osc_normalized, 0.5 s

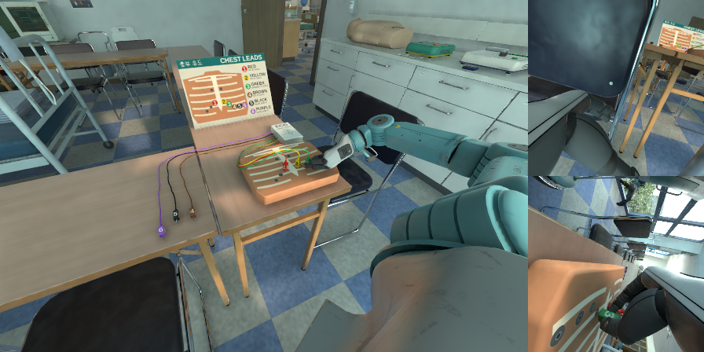R 441 -544 785, 82 8 -56, -9 100 0, 1, tips 18 35 124, 17 57 125, 7 45 63. L 208 114 569, 6 -82 -56, -100 -7 -1, 96, tips 15 12 123, 21 -106 124, 4 -106 125. Base. Head -48 42. Camera 208 -62 1187, 50 -55 -67, -74 -67 0

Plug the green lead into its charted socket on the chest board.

[0.000, 0.000, -0.061, 0.000, 0.000, 0.000, 1.00, 0.008, 0.062, -0.055, 0.019, -0.059, -0.054, 0.000, 0.000, 0.000, 0.000, 0.000, 0.000, 0.000, 0.000, 0.000, -1.00, 0.000, 0.000, 0.000, 0.000, 0.000, 0.000, 0.000, 0.000, 0.000, 0.000, 0.000, 0.000, 0.000, 0.000]
